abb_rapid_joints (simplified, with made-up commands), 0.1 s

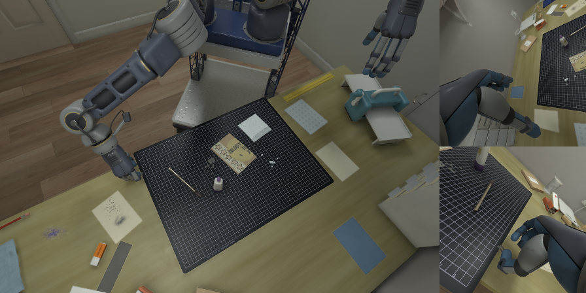R joints -19 82 -60 73 -71 -80 80, 815 -130 28, -14 15 -98, 71 70 0, 12, tips 14 21 90, 15 55 91, 5 37 62, -9 34 55. L joints 47 0 -1 119 42 42 -75, 532 373 356, 0 0 -100, -100 0 0, 81, tips 13 10 103, 18 -89 104, 3 -89 105, -11 -90 102. Torso joints 414. Camera 1008 152 666, -47 -9 -88, -26 97 5
T_ROB_R: MoveAbsJ [-18.9,81.9,-59.5,73.0,-70.9,-79.7,79.8], v10, fine, tool0;
T_ROB_R: g_MoveTo 11.8;
T_ROB_R: Set_thumb [13.8,21.2,90.1];
T_ROB_R: Set_index [14.6,54.6,91.1];
T_ROB_R: Set_middle [5.4,36.6,62.0];
T_ROB_R: Set_ring [-8.8,34.1,54.9];
T_ROB_L: MoveAbsJ [46.8,0.3,-1.3,118.9,41.8,42.2,-75.1], v10, fine, tool0;
T_ROB_L: g_MoveTo 80.6;
T_ROB_L: Set_thumb [12.6,10.3,103.3];
T_ROB_L: Set_index [17.8,-89.0,104.3];
T_ROB_L: Set_middle [3.4,-89.5,105.3];
T_ROB_L: Set_ring [-10.6,-90.1,102.1];
Set_torso [414.0];

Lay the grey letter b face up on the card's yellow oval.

T_ROB_R: MoveAbsJ [-18.4,82.9,-59.0,71.9,-70.5,-79.1,79.8], v50, fine, tool0;
T_ROB_R: g_MoveTo 12.0;
T_ROB_R: Set_thumb [13.9,22.1,91.0];
T_ROB_R: Set_index [13.7,57.2,91.8];
T_ROB_R: Set_middle [4.9,36.8,62.0];
T_ROB_R: Set_ring [-8.8,34.1,55.0];
